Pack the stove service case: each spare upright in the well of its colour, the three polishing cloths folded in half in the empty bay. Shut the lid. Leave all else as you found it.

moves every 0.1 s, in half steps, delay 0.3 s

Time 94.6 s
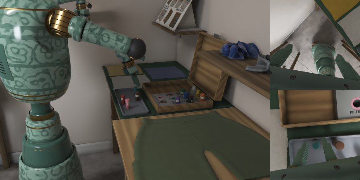C522 R503640610533594511535498406034e502567537 L414572702500600500573500431110e343531696

R500522500
hold
R498502498
hold
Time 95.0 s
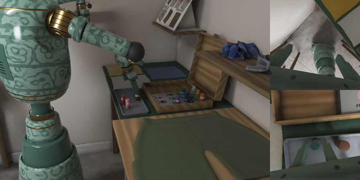C522 R502646610533594511535499406034e501569537 L414572702500600500573500431110e343531696

hold
R500500500500500500497
hold
R500500500500500500497
hold
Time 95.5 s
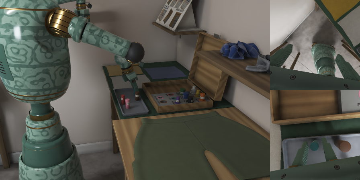C522 R502647610533594511535499406034e501570537 L414572702500600500573500431110e343531696

R498498500500500500497
hold
R500498500500500500497
hold
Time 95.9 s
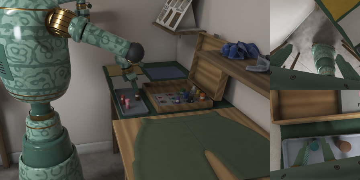C522 R502647610533594511535498406026e501570537 L414572702500600500573500431110e343531696

R500500500500500500497
hold
R498500498500500500497
hold
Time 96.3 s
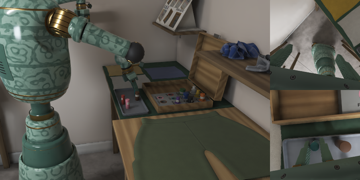C522 R502647610533594511535498406023e501570537 L414572702500600500573500431110e343531696

R500498498500500500497
R500498500
hold
hold
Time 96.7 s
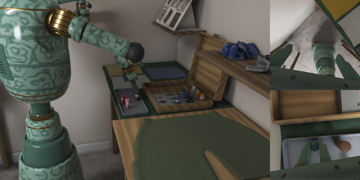C522 R502647610533594511535498406018e501570537 L414572702500600500573500431110e343531696

hold
R498480500
R500460498e511476496
R504446499
R510440500
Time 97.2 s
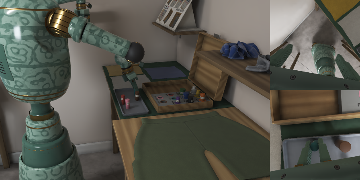C522 R502646610533594511535498406018e501570537 L414572702500600500573500431110e343531696

R528446493
R546458483
R562476467500502502500
R572490455
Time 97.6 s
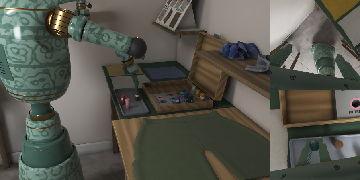C522 R505634609533594511535498406018e504563535 L414572702500600500573500431110e343532696

R577498450500504500500
R577498450
R575498450500504498500
R575498450
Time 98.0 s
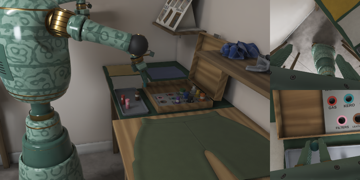C522 R518631602532594510534499406018e505560528 L414572702500600500573500431110e343532696

R573498451500502500500
R570498453500504500500
R563496457
R559498461e499488485
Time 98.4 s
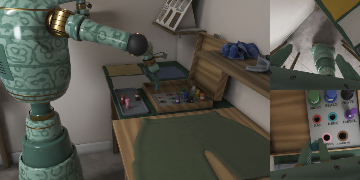C522 R534631592533594509532498405018e504557519 L414572702500600500573500431110e343532696

R549504471500502500500e501492496
R539510479
R530518492
R523522498
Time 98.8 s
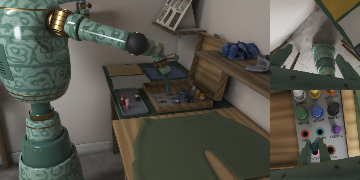C522 R547631583533594509530499405018e504555514 L414572702500600500573500431110e343531696

R514522503
R510518502
R506510501
hold
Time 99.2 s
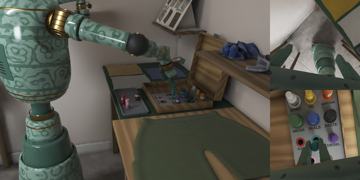C522 R553635581532594508529499404018e504556516 L414572702500600500573500431110e343532696

hold
hold
R498504500
R498508500
R500510500
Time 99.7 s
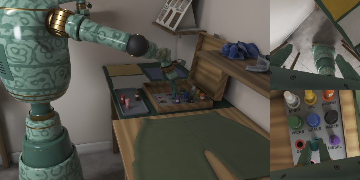C522 R554637582532594508529499404018e504557518 L414572702500600500573500431110e343531696

R500508500
R498508500
R498508500
R500508500
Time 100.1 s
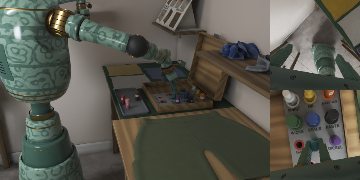C522 R554639582533594508529498404018e504558518 L414572702500600500573500431110e343531696

R500508500
R500510500
R500510500
R500508500
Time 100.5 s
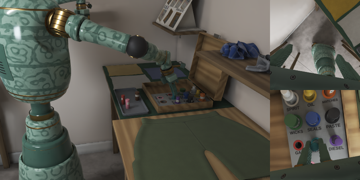C522 R554641582532594508529499404018e504559519 L414572702500600500573500431110e343531696

R498508500
R498510500
R500510500
R500510500
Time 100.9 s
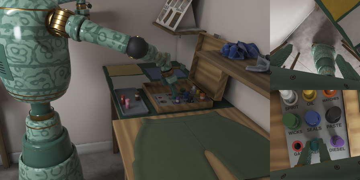C522 R554643582532594509529499404018e503560520 L414572702500600500573500431110e343531696

R500508500
R498504500
R500500500
hold
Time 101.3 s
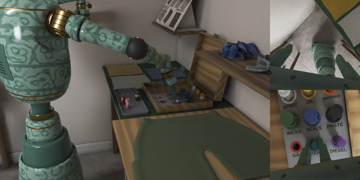C522 R554645582533594508529498404018e503561521 L414572702500600500573500431110e343531696

hold
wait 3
R498500500500500500510
hold
hold
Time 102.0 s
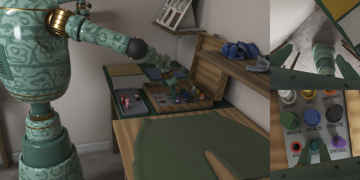C522 R554645582533594508529498404018e503561521 L414572701500600500573500431110e343532696

hold
R498482498
R495464497
R485452495
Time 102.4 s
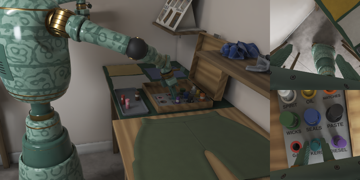C522 R554645582533594508529498404028e503561521 L414572702500600500573500431110e343531696

R471452492
R453462491
R434476493500500500503
R419490496
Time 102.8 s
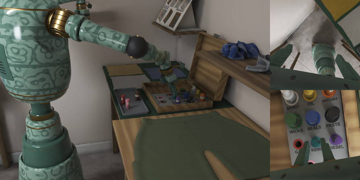C522 R553639581533594509529499404028e503559518 L414572702500600500573500431110e343531696

R410498501
R406502502
R408504500
R406504500
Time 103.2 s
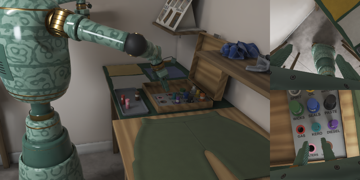C522 R538633580533594509529499404031e502555509 L414572701500600500573500431110e343532696

R406504502500502500503
R406504502
R410504503
R410504501e503514517
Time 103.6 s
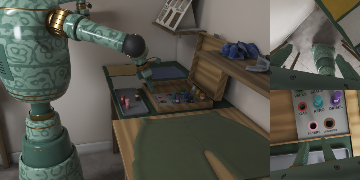C522 R521633580534594509529499404031e501556508 L414572702500600500573500431110e343531696

R414504499
R425506499
R435514497
R454526497
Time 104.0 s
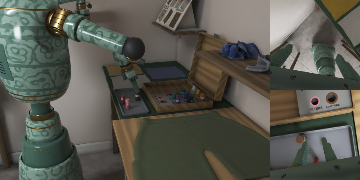C522 R501634581534594509528499404034e501559510 L414572701500600500573500431110e343532696

R470538496
R485540495
R495536497
R498530500
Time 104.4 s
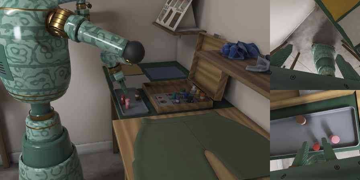C522 R487637581534594509528499404034e501564514 L414572702500600500573500431110e343532696

R498522500
R498512500
hold
hold
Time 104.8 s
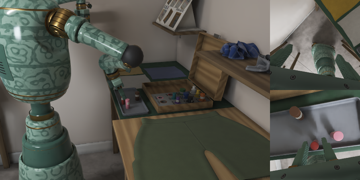C522 R485645580534594509528499404034e499568515 L414572701500600500573500431110e343532696

hold
R500500500500500500497
hold
R500498500500500500497
R500498498
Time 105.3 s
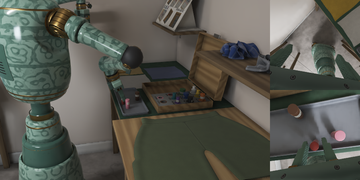C522 R485647580534594509529499404031e499569515 L414572702500600500573500431110e343532696

R500498498500500500497
hold
R500500500500500500497
hold
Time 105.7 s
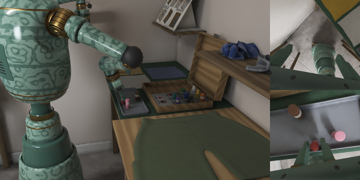C522 R485647580534594509529499404025e499569515 L414572702500600500573500431110e343532696

R498500500500500500497
hold
R498498500500500500497
R500498500
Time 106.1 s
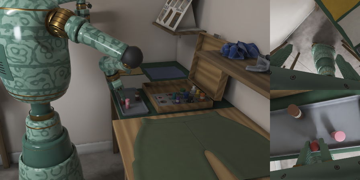C522 R485647580534594509529499404019e499569515 L414572702500600500573500431110e343532696

hold
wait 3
R500482500
R500462500
R502448500
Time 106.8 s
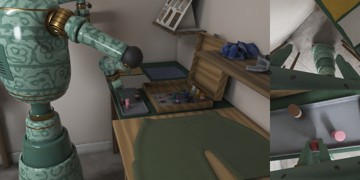C522 R485647580534594509529499404018e499569515 L414572702500600500573500431110e343532696

R510444502
R529448506
R547456509
R567474513e508466491
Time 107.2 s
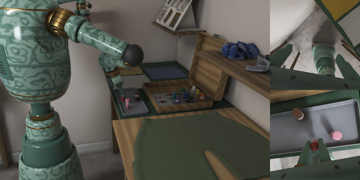C522 R486638580534594509528499404018e500565514 L414572702500600500573500431110e343532696

R580490518
R586496519
R586496519
R586496519
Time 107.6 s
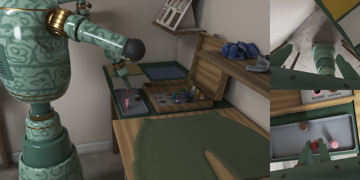C522 R495631582534594509528499404018e502560512 L414572702500600500573500431110e343531696

R586496519
R586496517
R584496517
R580496516
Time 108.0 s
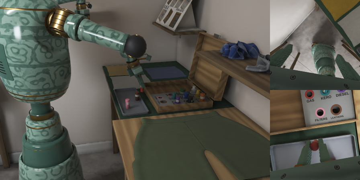C522 R513631586533594508528498404018e502557513 L414572702500600500573500431110e343531696

R578496517
R571498514
R563498512
R551504510
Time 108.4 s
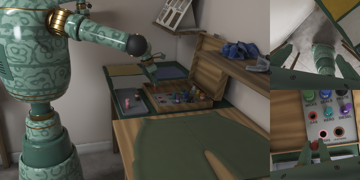C522 R532631590533594508528498404018e504557517 L414572701500600500573500431110e343531696

R541510510
R531518508
R521522506
R513522505
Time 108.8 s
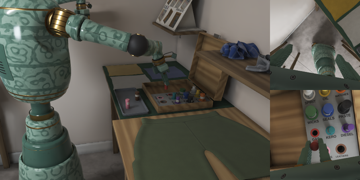C522 R545631593533594508528498404018e504558523 L414572702500600500573500431110e343531696

R510518502
hold
hold
hold
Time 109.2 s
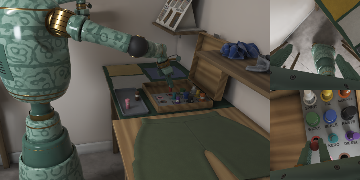C522 R551635595533594508528498404018e504561527 L414572702500600500573500431110e343531696

R500502500
R498508500
R496510499
R498510500
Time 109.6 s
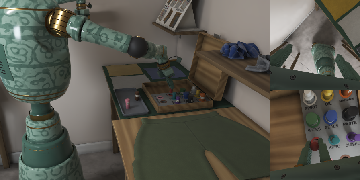C522 R551637595533594508528498404018e504561528 L414572702500600500573500431110e343531696

R498508500
R498508500
R498508500e501498504
R500510500
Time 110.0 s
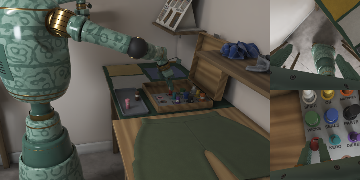C522 R551639595533594508528498404018e504562528 L414572702500600500573500431110e343531696

R500510500
R500510500
R500508500
R500508500
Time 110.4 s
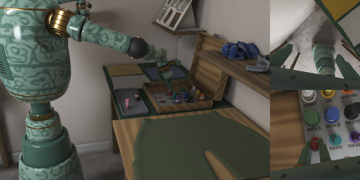C522 R551641595533594508528498404018e504562529 L414572702500600500573500431110e343531696

R498510498
R498510498
R500510500
R500510500
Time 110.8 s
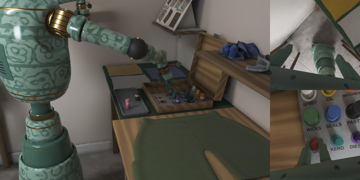C522 R551643595533594508528498404018e503564530 L414572702500600500573500431110e343531696

R498508500
R500498500
hold
R500498500
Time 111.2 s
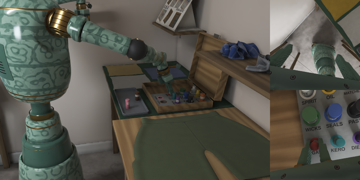C522 R551645595533594508528498404018e503565530 L414572702500600500573500431110e343531696

hold
hold
hold
R500500500500500500510
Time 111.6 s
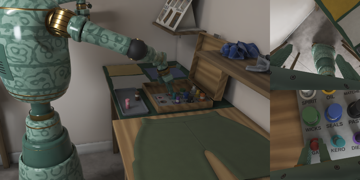C522 R551645595533594508528498404018e503565530 L414572702500600500573500431110e343531696

hold
hold
hold
R495484497
R491466496
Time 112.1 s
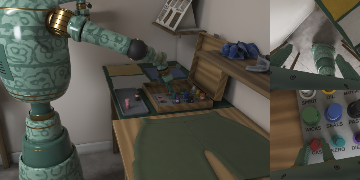C522 R551645595533594508528498404028e503565530 L414572702500600500573500431110e343531696

R485454495
R473456491
R457464491
R438474494500500500505
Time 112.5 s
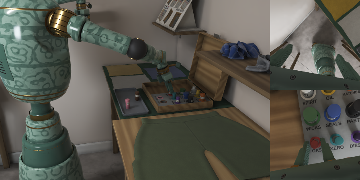C522 R550641594533594508528498404028e504562527 L414572702500600500573500431110e343531696

R423488497
R414498499500500502503
R410504503
R410506503500500500503
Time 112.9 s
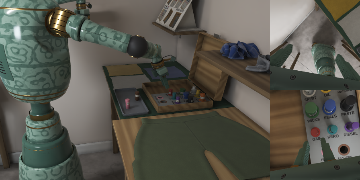C522 R540634593534594509528499404033e504559521 L414572702500600500573500431110e343531696

R414506503
R418504502
R429508500
R441516499
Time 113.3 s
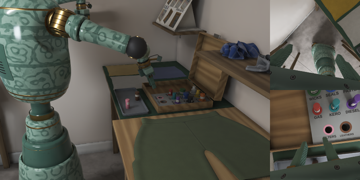C522 R523634594534594509528499404039e503560519 L414572702500600500573500431110e343531696

R458528498
R472536497500500502503e496514507
R487536495e496510507
R496534497
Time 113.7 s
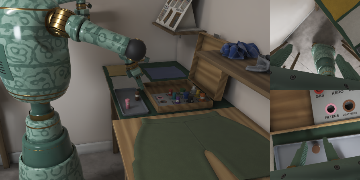C522 R508636594534594509528499404039e502563521 L414572702500600500573500431110e343531696

R498528500
R498522500
R500510500
hold
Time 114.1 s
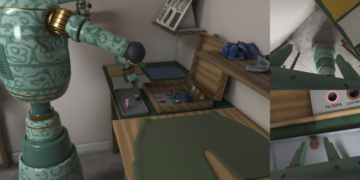C522 R504644593533594509528499404042e501566522 L414572702500600500573500431110e343531696

hold
R500500500500500500497
hold
R500500500500500500497
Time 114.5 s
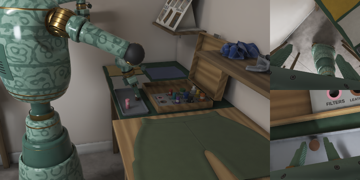C522 R504647593533594509528499404042e501568523 L414572702500600500573500431110e343531696

hold
R498498498500500500497
hold
R500500500500500500497
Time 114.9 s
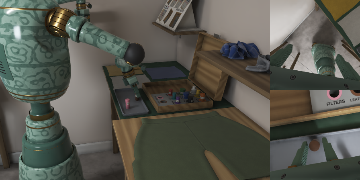C522 R504647593533594509528499404036e501568523 L414572702500600500573500431110e343531696

R500500500
R500500500500500500497
hold
R500498500500500500497
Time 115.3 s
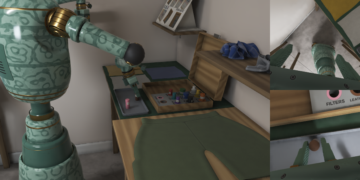C522 R504647593533594509528499404030e501568523 L414572702500600500573500431110e343531696

hold
R498498500500500500497
hold
hold
